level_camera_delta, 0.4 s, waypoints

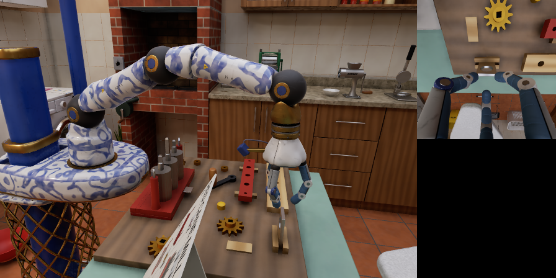R 176 350 557, 5 100 -4, 66 -1 75, 36, tips 0 -26 146, 22 13 147, -23 13 147. Base. Camera 496, 0 35 94, 100 -1 0

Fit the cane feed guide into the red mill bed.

R502529499500499500490t500506500i494496500m505497500 B500500500
